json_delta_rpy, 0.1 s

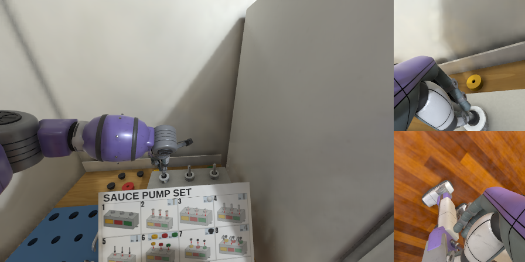R -29 -214 491, 75 43 -51, -60 12 -79, 30, tips 15 25 124, 21 69 125, 4 69 126, -12 70 122. L 556 237 967, 0 1 -100, -69 -72 -1, 2, tips 15 -37 124, 23 -51 125, 6 -56 125, -10 -43 56. Base. Camera 173 18 1353, 88 17 -45, 20 -98 0

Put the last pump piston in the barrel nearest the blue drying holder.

{"left": {"position": {"x": 0.3, "y": 0.4, "z": -2.2}, "rotation": {"roll": -0.2, "pitch": 0.2, "yaw": 0.0}, "grip": 0.00}}
